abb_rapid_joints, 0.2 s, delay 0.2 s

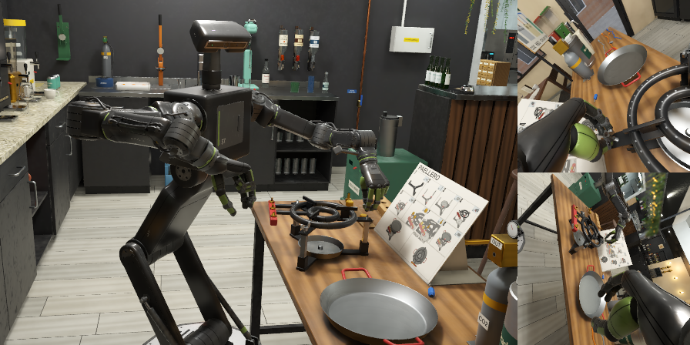R joints 37 101 -36 99 140 -63 -96, 404 -433 315, 42 2 -91, 16 98 10, 34, tips 15 22 124, 24 72 126, 6 71 125, -10 41 66, -21 39 60. L joints 59 42 -57 95 68 -65 -1, 545 147 173, 0 1 -100, -71 70 0, 7, tips 15 -35 124, 25 -56 126, 7 -58 125, -10 -42 56, -22 -42 51. Torso joints 457. Base. Camera 984 -1409 734, -46 84 -28, 87 49 5
T_ROB_R: MoveAbsJ [37.2,101.2,-35.9,99.0,140.5,-62.9,-95.6], vmax, fine, tool0;
T_ROB_R: g_MoveTo 34.5;
T_ROB_R: Set_thumb [15.3,22.0,124.2];
T_ROB_R: Set_index [23.8,71.6,125.7];
T_ROB_R: Set_middle [5.8,71.3,125.2];
T_ROB_R: Set_ring [-10.0,40.7,66.4];
T_ROB_R: Set_little [-21.1,38.8,59.8];
T_ROB_L: MoveAbsJ [59.0,42.0,-57.3,94.7,68.2,-64.7,-0.9], vmax, fine, tool0;
T_ROB_L: g_MoveTo 7.1;
T_ROB_L: Set_thumb [15.0,-34.9,123.9];
T_ROB_L: Set_index [24.6,-56.2,125.6];
T_ROB_L: Set_middle [6.9,-58.0,125.0];
T_ROB_L: Set_ring [-10.2,-41.8,55.9];
T_ROB_L: Set_little [-21.9,-41.8,50.8];
Set_torso [456.9];
Set_base [0.0,0.0,0.0];

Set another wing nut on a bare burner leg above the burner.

T_ROB_R: MoveAbsJ [37.1,101.0,-35.9,98.9,140.4,-62.9,-95.6], vmax, fine, tool0;
T_ROB_R: g_MoveTo 34.9;
T_ROB_R: Set_thumb [15.7,21.3,124.1];
T_ROB_R: Set_middle [6.6,72.0,125.5];
T_ROB_R: Set_ring [-10.1,40.7,65.8];
T_ROB_R: Set_little [-20.8,38.7,59.8];
T_ROB_L: MoveAbsJ [58.3,41.7,-57.6,94.1,67.7,-63.8,-1.2], vmax, fine, tool0;
T_ROB_L: g_MoveTo 0.0;
T_ROB_L: Set_thumb [19.1,-54.8,116.8];
T_ROB_L: Set_index [22.0,-45.9,121.7];
T_ROB_L: Set_middle [5.7,-48.4,120.7];
T_ROB_L: Set_ring [-10.4,-42.0,55.8];
T_ROB_L: Set_little [-21.5,-41.8,50.7];
Set_base [0.0,-0.1,0.0];
